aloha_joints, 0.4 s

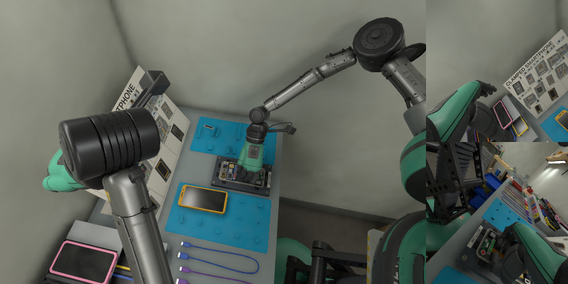R joints -66 122 30 98 153 -45 -108, 380 -253 866, 0 4 -100, -15 99 4, 5, tips 18 32 106, 18 61 107, 7 43 74, -10 40 66, -21 39 59. L joints 90 9 -46 70 39 -103 39, 602 39 1254, 0 0 -100, -100 0 0, 96, tips 15 12 123, 21 -106 124, 4 -106 125, -13 -107 122, -28 -104 102. Torso joints 323. Base. Camera 377 127 1617, 20 -51 -84, -94 -35 -1
[1.570, 0.151, -0.796, 1.221, 0.684, -1.796, 0.678, 1.00, 0.015, 0.012, 0.123, 0.021, -0.106, 0.124, 0.004, -0.106, 0.125, -0.013, -0.107, 0.122, -0.028, -0.104, 0.102, -1.159, 2.132, 0.516, 1.711, 2.667, -0.780, -1.879, 0.05, 0.018, 0.032, 0.106, 0.018, 0.061, 0.107, 0.007, 0.043, 0.074, -0.010, 0.040, 0.066, -0.021, 0.039, 0.059, 0.323, 0.000, 0.000, 0.000]

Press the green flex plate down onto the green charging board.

[1.570, 0.153, -0.795, 1.220, 0.685, -1.795, 0.676, 1.00, 0.015, 0.012, 0.123, 0.021, -0.106, 0.124, 0.004, -0.106, 0.125, -0.013, -0.107, 0.122, -0.028, -0.104, 0.102, -1.156, 2.134, 0.516, 1.720, 2.666, -0.776, -1.872, 0.06, 0.017, 0.032, 0.107, 0.018, 0.062, 0.108, 0.007, 0.043, 0.073, -0.010, 0.040, 0.066, -0.021, 0.039, 0.060, 0.322, 0.000, 0.000, 0.000]
